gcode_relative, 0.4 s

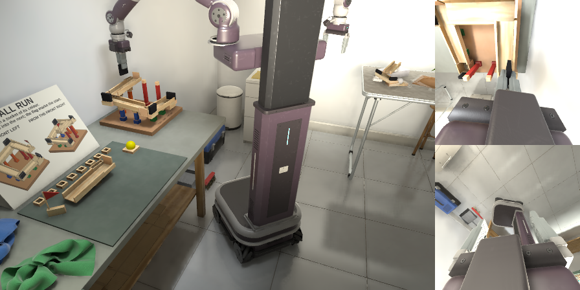R 88 -434 306, 0 0 -100, -93 -36 0, 94. L 411 573 251, -1 1 -100, 82 58 0, 7. Base. Camera -1123 713 690, 79 -33 -52, -39 -92 0

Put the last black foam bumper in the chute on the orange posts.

T1 G91 G1 X0.3 Y-0.3 Z-0.2
T2 G91 G1 X54.8 Y-18.8 Z-20.2 A0.1 B0.1 C8.8 S0.3
